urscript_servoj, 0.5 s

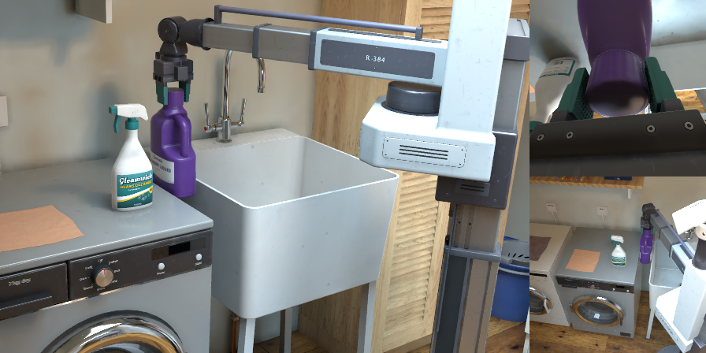R joints 9 132 129 0 -90 26, 703 -109 239, 0 0 -100, -58 -81 0, 57. Torso joints 802. Base. Camera -58 1784 723, 24 -92 -32, -96 -27 5
servoj([0.1650, 0.132, 0.129, 0.0001, -1.5745, 0.4598])
rq_move(101)
set_torso([0.802])
set_base([0.000, 0.000, 0.0000])

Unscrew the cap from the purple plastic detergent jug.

rq_move(127)
set_torso([0.797])
